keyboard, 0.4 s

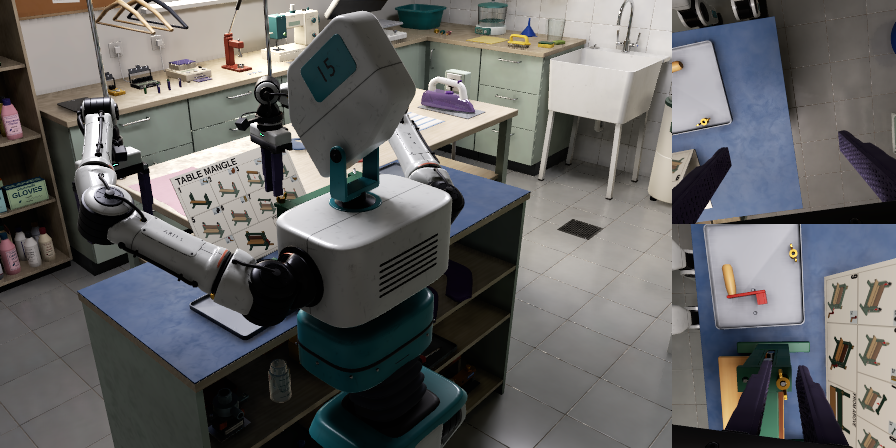R -175 666 1577, 0 100 -1, -59 0 81, 30. L -487 633 1300, 0 100 0, -70 0 -71, 128. Base. Camera 922, -1 44 90, 100 2 0

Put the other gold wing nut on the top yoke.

R> a62 f60 s51 q12
